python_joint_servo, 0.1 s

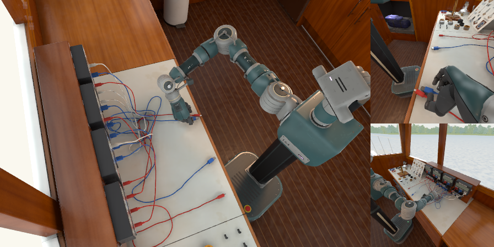R joints 92 103 -113 99 -54 83 119, 241 -410 852, -51 16 -84, 48 87 -13, 11, tips 18 28 107, 18 66 108, 6 43 74, -10 40 66, -21 39 59. Torso joints 646. Base. Camera 740 -7 1985, -35 -30 -89, -77 64 8
arm.servo_j([1.613, 1.797, -1.972, 1.734, -0.940, 1.450, 2.078])
arm.gripper.move(0.011)
arm.move_thumb(0.018, 0.028, 0.107)
arm.move_index(0.018, 0.066, 0.108)
arm.move_middle(0.006, 0.043, 0.074)
arm.move_ring(-0.010, 0.040, 0.066)
arm.move_little(-0.021, 0.039, 0.059)
torso.move(0.646)
base.move(0.000, 0.000, 0.000)

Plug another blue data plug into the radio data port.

arm.servo_j([1.580, 1.774, -1.995, 1.738, -0.974, 1.398, 2.101])
arm.gripper.move(0.012)
arm.move_little(-0.021, 0.040, 0.059)
